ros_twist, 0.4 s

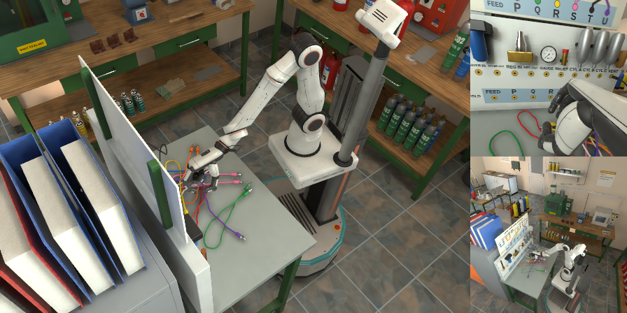R 602 107 135, 30 50 -81, 95 -20 23, 11, tips 24 43 154, 25 90 157, 9 62 105, -14 57 94, -31 55 84. Base. Camera 831 953 1409, -26 -58 -77, -92 39 1

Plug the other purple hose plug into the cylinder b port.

twist: {linear: {x: -0.120, y: 0.143, z: -0.048}, angular: {x: 0.03, y: 0.27, z: 0.63}}
gripper: {position: 0.012}
thumb: {thumb_x: 0.000, thumb_y: 0.000, thumb_z: 0.000}
index: {index_x: 0.000, index_y: 0.000, index_z: 0.000}
middle: {middle_x: 0.000, middle_y: 0.000, middle_z: 0.000}
ring: {ring_x: 0.000, ring_y: 0.000, ring_z: 0.000}
little: {little_x: 0.000, little_y: 0.000, little_z: 0.000}
cmd_vel: {linear: {x: 0.000, y: 0.000}, angular: {z: 0.000}}
